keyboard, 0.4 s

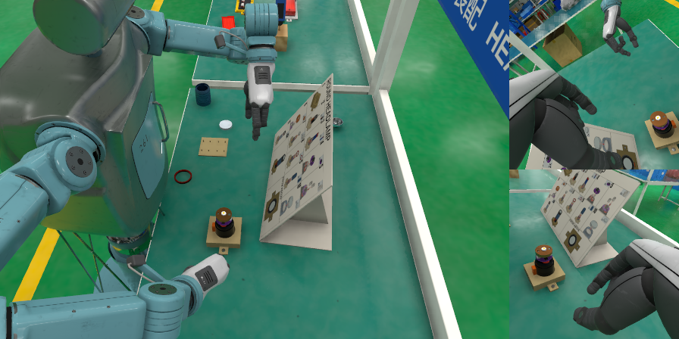R -97 722 367, -25 88 41, 85 0 53, 12, tips 16 28 124, 15 66 125, 6 43 74. L 2 589 665, -13 99 -4, -22 1 98, 39, tips 15 -10 124, 15 -85 126, 6 -43 74. Base. Camera 904, 1 75 67, 100 -1 0

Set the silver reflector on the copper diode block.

R> x1 L> d54 r25 w72 k2 q14 j3 z3
